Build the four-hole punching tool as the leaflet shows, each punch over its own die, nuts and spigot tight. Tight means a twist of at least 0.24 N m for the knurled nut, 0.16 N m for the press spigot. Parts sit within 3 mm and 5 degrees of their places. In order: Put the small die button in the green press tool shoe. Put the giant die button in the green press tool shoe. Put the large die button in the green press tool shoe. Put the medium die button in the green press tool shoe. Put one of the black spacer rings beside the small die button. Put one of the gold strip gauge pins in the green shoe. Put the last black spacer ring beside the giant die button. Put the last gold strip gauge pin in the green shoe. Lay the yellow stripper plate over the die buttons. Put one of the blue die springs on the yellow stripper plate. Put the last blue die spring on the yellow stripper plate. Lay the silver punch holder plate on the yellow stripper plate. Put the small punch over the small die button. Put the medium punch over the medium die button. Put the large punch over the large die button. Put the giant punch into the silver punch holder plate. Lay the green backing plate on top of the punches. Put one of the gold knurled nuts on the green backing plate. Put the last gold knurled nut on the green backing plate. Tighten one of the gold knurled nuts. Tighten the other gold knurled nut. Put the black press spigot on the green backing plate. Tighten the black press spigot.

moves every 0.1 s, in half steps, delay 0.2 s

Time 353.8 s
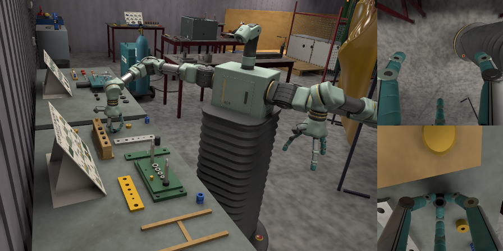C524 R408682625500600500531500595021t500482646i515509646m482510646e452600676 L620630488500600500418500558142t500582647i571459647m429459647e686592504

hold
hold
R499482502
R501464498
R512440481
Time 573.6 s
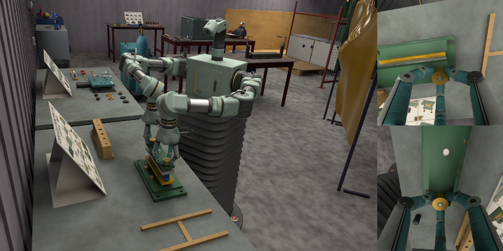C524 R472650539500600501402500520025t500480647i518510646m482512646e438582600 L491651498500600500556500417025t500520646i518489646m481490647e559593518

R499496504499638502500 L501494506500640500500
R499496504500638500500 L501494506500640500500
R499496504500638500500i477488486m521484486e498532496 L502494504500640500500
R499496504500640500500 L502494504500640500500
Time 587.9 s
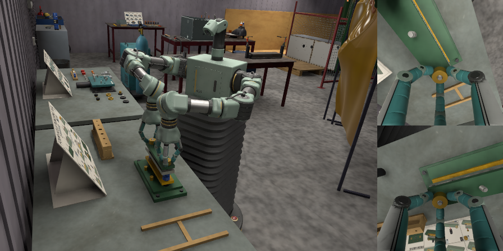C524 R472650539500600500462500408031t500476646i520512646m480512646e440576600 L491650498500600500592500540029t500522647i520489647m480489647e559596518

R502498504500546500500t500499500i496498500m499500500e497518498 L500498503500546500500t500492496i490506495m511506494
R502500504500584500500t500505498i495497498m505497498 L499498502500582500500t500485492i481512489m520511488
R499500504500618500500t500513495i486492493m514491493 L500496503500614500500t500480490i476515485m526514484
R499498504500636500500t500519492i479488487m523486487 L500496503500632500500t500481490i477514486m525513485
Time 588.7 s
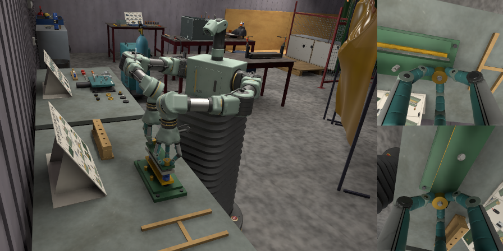C524 R472650539500600501400500492025t500479646i518509646m482512646e438580600 L491650498500600500578500438025t500519646i518489646m482490646e559591518

R501496506500646500500 L501494506500642500500
R501496506499646502500 L501494506499642502500
R501496506499646502500 L501494506499644502500
R502496504500646500500e498528496 L501494506500644500500
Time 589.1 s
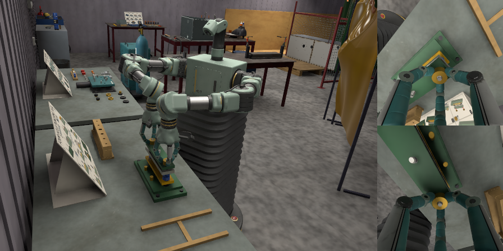C524 R472650539500600501431500573025t500479646i518509646m482512646e437583600 L491650498500600500502500400025t500519646i518489646m482490646e559588518

R500496503500644500500 L501494506500644500500
R500494503500644500500 L501494506500642500500
R502494501500646500500 L502494507500642500500
R502496501500646500500 L504494505500644500500
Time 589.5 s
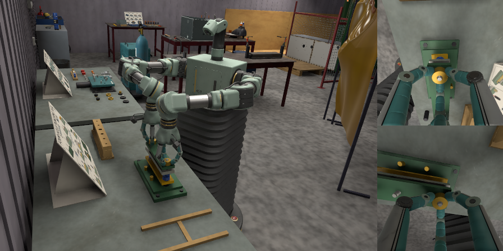C524 R472650539501600500513500599025t500480646i517509646m482512646e436587601 L490650498500600500424500435025t500519646i518489646m482490646e558585519

R502494501500646500500 L504494505500644500500
R502494501499644502500i476490486e504536491 L502494504500644500500
R502494501499646502500 L503494502499642502500e493498502
R503494500500646500500 L503494502500634500500
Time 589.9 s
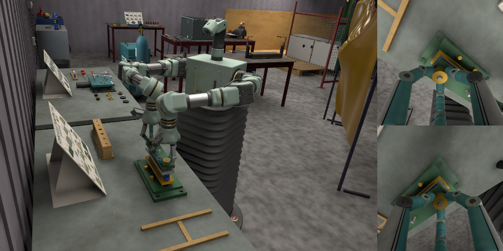C524 R472651539501600500586499552025t500480646i518509646m482512646e436591600 L490651498500600500402500518025t500520646i518489646m482490646e558583519

R503494500500646500500 L503494502500594500500
R502494501500638500500 L503494502500548500500
R502494501500596500500
Ri475492487m520483487 Li479516486m526510485
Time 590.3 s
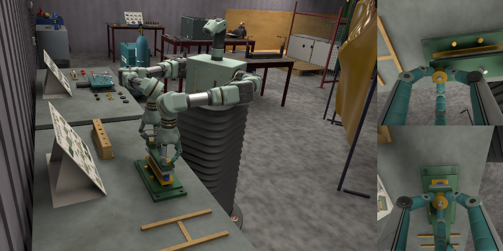C524 R472651539500600500597500476025t500480646i518509646m483513646e436597600 L490651499500600500429500570025t500520646i517488646m481491646e558582520

R502494501499516502500
R502494501499504502500i473494486m518481487
hold
R502494501500502500500m518480487 L503494502500504500500
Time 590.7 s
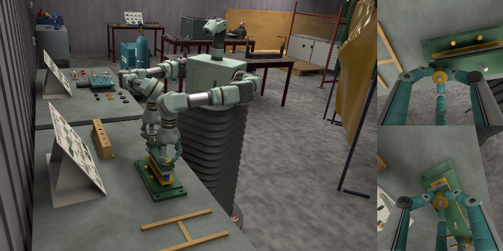C524 R472651539500600500585500447025t500480646i519507646m484514646e436599600 L490651498500600500431500573025t500520646i517489646m481491646e558582520

R503494500500522500500 L503494502500522500500i480517486m526509485
R503494500500542500500t501518491i472495485 L503494502500544500500
R503494500500558500500t501518491i472496485m517479487 L503494502500558500500
R501494498497560500500 L503494502500560500500
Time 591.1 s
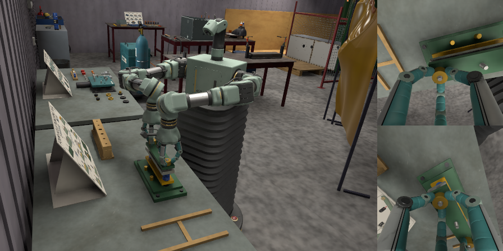C524 R472651539500600500578500438025t500480646i519507646m484514646e437600599 L490651498500600500440500580025t500520646i517489646m481491646e558582520

R500494500497542500500 L503494502500542500500
R500494500499522502500
Rt501518491i472498486m516478487
Li480518486m527508485
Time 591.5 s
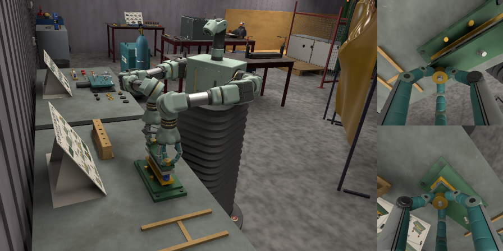C524 R472651539500600500559500419025t500480646i519507646m484514646e437602599 L490651499500600500464500593025t500520646i517489646m481491646e558581520

Rt501518491m516477486
R500494500498506499500t501518491i471499485m516476486
R500494500498526499500
R500494500500548500500
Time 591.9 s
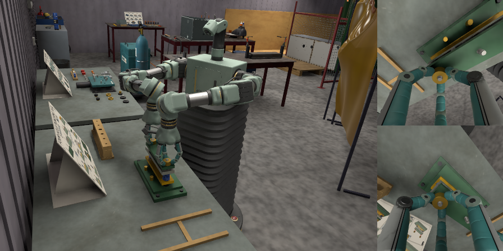C524 R472651539500600500558500419025t500480646i519507646m484514646e437602599 L490651499500600500464500593025t500520646i517489646m481491646e558581520

R500494500499544502500
Rt501518491i471500486m516476486 Li481519486m528507485
hold
Rt501518491m516475486
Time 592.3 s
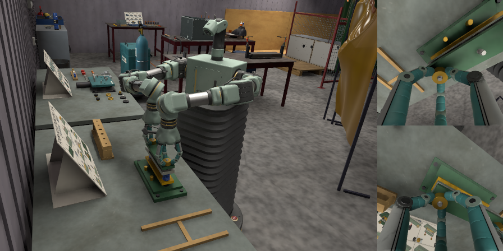C524 R472651539500600500539500408025t500480646i518508646m483514646e437603599 L490651499500600501464500593025t500520646i517489646m481491646e558581520

Rt501518491i471501486
Rt501514494i478497490m515483490 Lt500486494i484513491m522506490
R500494500500500500500t500505498i493499497m505493497 L502494501499504502500t500495498i495505497m508502497
R502494501500498500500t500499500i501500500m500501500 L500496503499506502500t500501500i501500500m499500500
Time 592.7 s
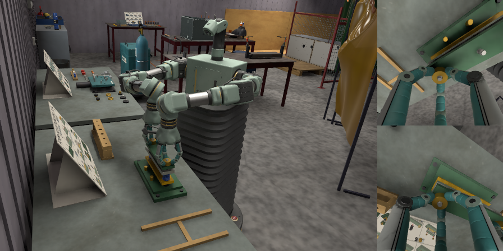C524 R472651539500600500539500408025t500480646i518508646m483513646e437603599 L490651499500600501464500593025t500520646i518489646m481491646e558581520

R502494504500496500500t500498500i502501500m498501500 L500496503500508500500t500502500i502499500m499499500
R502492504500494500500t500497500i502502500m497501500 L500494503t500503500i503499500m498498500
R500482503t500497500i503503500m496501500 L500482503498504499500t500503500i504498500m498497500
R499466504t500494500i505505500m494501500 L505468504t500507499i506497500m495495499
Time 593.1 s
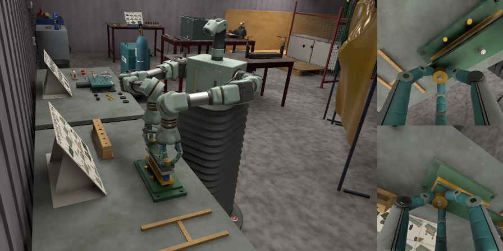C524 R472650539500600500540500409031t500476646i520508646m481515646e437603599 L490650498500600500467500594031t500523647i520487646m478490647e558581520

R499442517i505505500 L524448511i505498500
R499432537498498499500m496500500 L551438519t500504500m497497500
R500456570498486499500 L583442530
R499496594500474500500m499499500 L608458539
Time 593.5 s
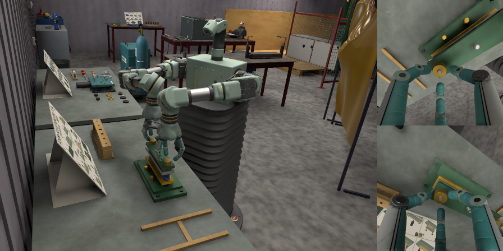C524 R472642542500600500542500409042t500471646i525514646m475516646e436597600 L494643499500600499468501595043t500530646i525485646m474485646e562576520

R499526607500464500500 L623472543
R497538603500462500500 L626478543501498498500
R499538597500460500500 L626482543
R500540593503458500500 L626484543
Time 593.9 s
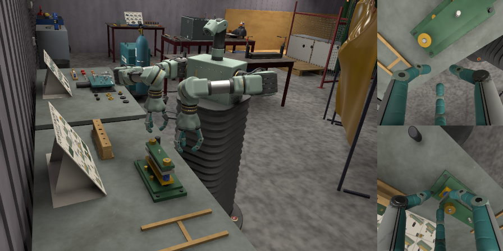C524 R472644559500600499558499418043t500471646i526514646m474515646e426600610 L514637506500600499468501595044t500530647i525485646m474485647e584571518

R501540594503458500500 L624486542501498498500
R502542597501458498500 L624486539
R504546604500462500500 L623486540501496498500
R505552609500466500500 L623486540
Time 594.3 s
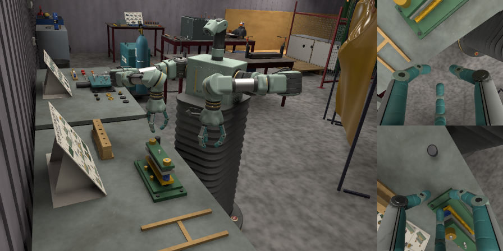C524 R472651575500600499577499436043t500471646i526514646m474515646e420605620 L536635513500600499467501594044t500530647i525485646m474485647e606570520

R506556608500474500500 L623486540
R505556596501480498500 L622486538500498500500
R500552566 L625484537
R498542536 L625482537
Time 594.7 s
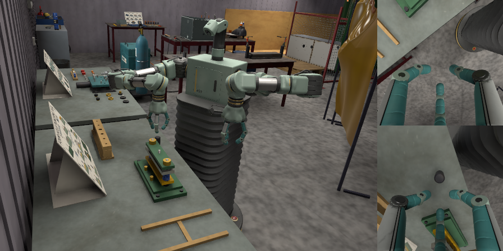C524 R473661593500600499587499451043t500471646i526514646m474515646e415612632 L558632519500600499465501594044t500530647i525485646m474485647e629574528

R498526513 L622482538
L615484534
L591490529
L561492522
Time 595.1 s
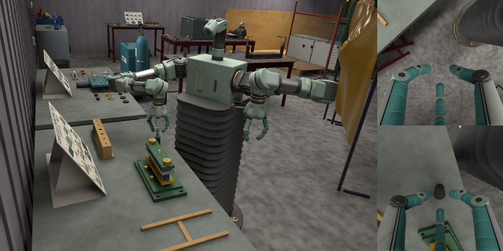C524 R473667598501600500588499452043t500471646i526514646m474515646e414616636 L580630525499600499465501594044t500530647i525485646m474485647e648584540

L532494514
hold
hold
hold
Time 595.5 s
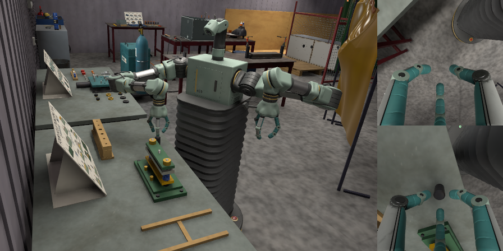C524 R473667598501600500588499452043t500471646i526514646m474515646e414616636 L588629528499600499465500594044t500530647i526485646m474485647e654590545

hold
R499508502t500499500i500501500m499500500 L500498503
R496520499499498502500
R496536499
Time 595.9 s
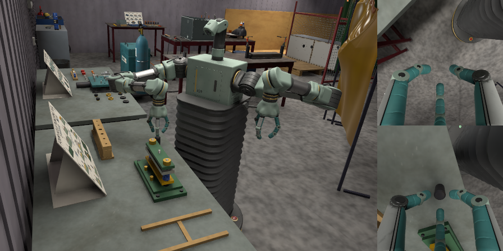C524 R472668597501600500588499452044t500470646i526514646m474515646e414616636 L588629528500600499465500594044t500530647i525485646m474485647e654590544

R497542498
R500540500502500501500
R500530500
R500518500
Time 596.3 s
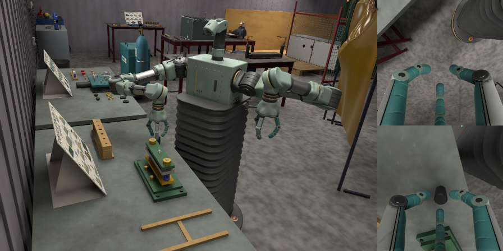C524 R472675597500600500588500453045t500470646i526515646m474515647e414620637 L588629528500600499465500594044t500530647i525485646m474485647e654590544

hold
hold
R499498504
hold
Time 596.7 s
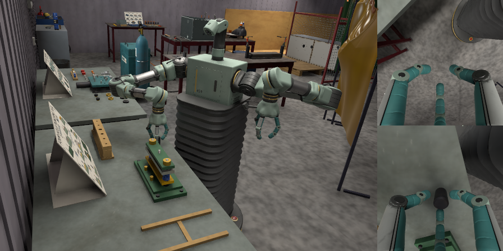C524 R472677596500600500588501453045t500470646i526515646m474515647e415622636 L588629528500600499465500594044t500530647i525485646m474485647e654590544

Rt500504500i497499500m504498500
R500498503t500505500i497498500
Rm504498500
Rt500505500i497498500m504498500
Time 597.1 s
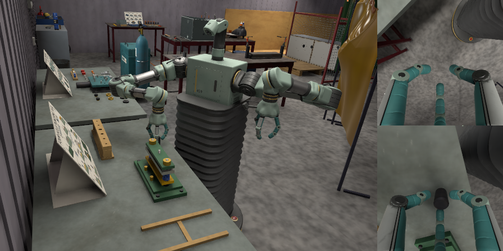C524 R472677597500600500588500453040t500473646i524514646m476514647e415622637 L588629528500600499465500594044t500530647i526485646m474485647e654590544

Rt500505500i497498500m504498500
Ri497498500m504498500
Rt500505500i497498500m504498500
Rt500505500i497498500m504497500
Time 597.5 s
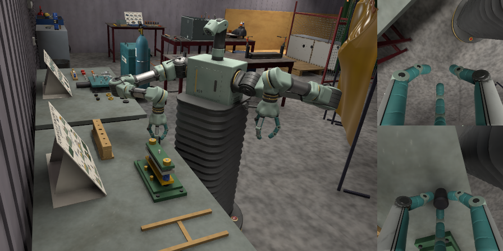C524 R472677597500600500588500453031t500478646i522512646m480512647e415622637 L588629528500600499465500594044t500530647i526485646m474485647e654590544

Rt500499500i501501500m504497500
Rt500504498i496498498m505497498
Rt500511495i486492494m513492493
Rt500515493i482490491m517491490
hold
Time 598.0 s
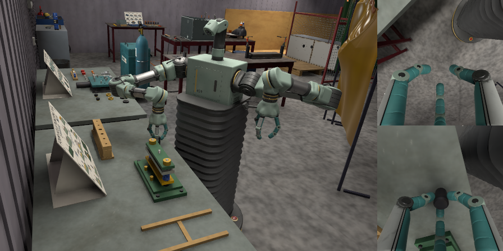C524 R472677597500600500588500453025t500481646i520511646m483510647e415622637 L588629528500600499465500594044t500530647i526485646m474485647e654590544

Rt500513494
R500494503i483490492m516491491
R499482502i483490491m517491490
R499462502
R498428499t500514494i482489491m518491490
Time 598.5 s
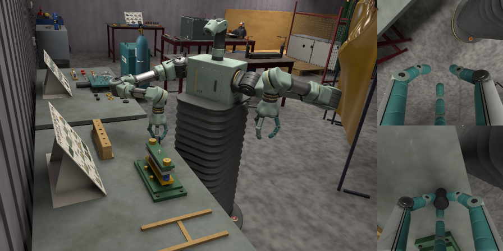C524 R472677597500600500588501453024t500482646i520511646m483509646e415622636 L588629528500600499465500594044t500530647i526485646m474485647e654590544

R502400491500496500500t500515493i480488489m519490489
R506392469500486500500t500517491i478487487m521489487
R513402447500470500500t500518491i477487486m522488486
R515428431499450502500
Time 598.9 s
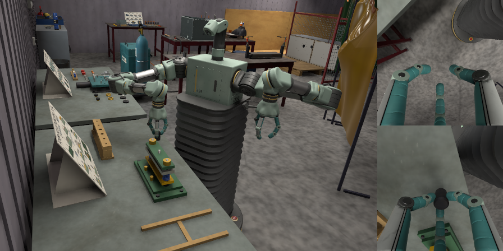C524 R472665595500600500589500454024t500482646i520511646m484509646e414612632 L588629528500600499465500594044t500530647i526485646m474485647e654590544

R513448427499432502500t500517491
R509464432499422502500
R507470438500418503500
R507472448500418503500
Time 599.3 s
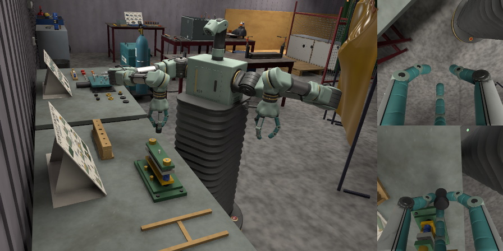C524 R474652583499600500599501484023t500482646i519511646m484509646e418601622 L588629528500600500465500594044t500530647i526485646m474485647e654590544

R508474453500418503500
R507476455499418502500
R507478455500418503500
R505478454499418504500
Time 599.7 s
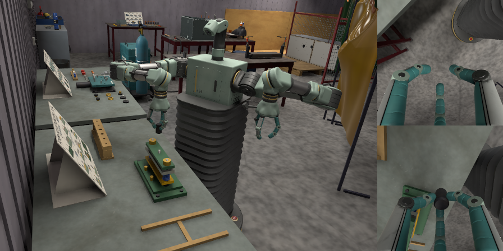C524 R475648573498600500594502534023t500482646i519511646m484509646e422592616 L588629528500600499465500594044t500530647i525485646m474485647e654590544

R505476454499418504500
R505476456500418503500
R506476459502418504500i477486486m523489486
R507478460502418504500
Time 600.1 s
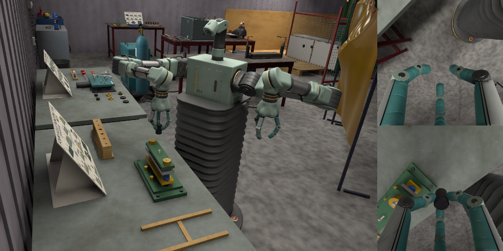C524 R476645564496600498565504576023t500482646i519511646m484509646e427585611 L588629528500600499465500594044t500530647i526485646m474485647e654590544

R508480463502418504500
R507480460502418504500
R506480459504418505500
R504480458504418505500
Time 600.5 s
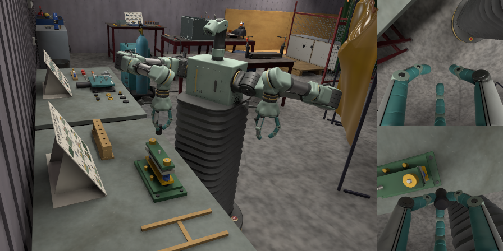C524 R478642556495600498520503598023t500482646i520511646m484509646e432579607 L588629528500600499465500594044t500530647i526485646m474485647e654590544

R506478459504418505500
R509478459503418502500
R510476457505418504500
R509476454504418505500
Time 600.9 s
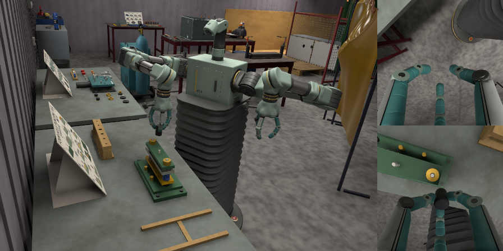C524 R479639548493600497470500595023t500482646i520511646m484509646e438573603 L588629528500600499465500594044t500530647i525485646m474485647e654590544

R509474452504418505500
R510474447504420505500
R512474441506418505500
R511474433505418506500
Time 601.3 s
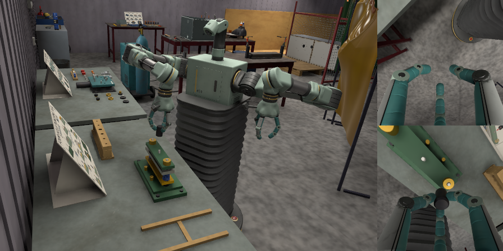C524 R480635539492600497428496569023t500482646i520511646m484509646e445569598 L588629528500600499465500594044t500530647i526485646m474485647e654590544

R509478429505422506500
R508502430504438505500
R508526440503458502500
R507544460
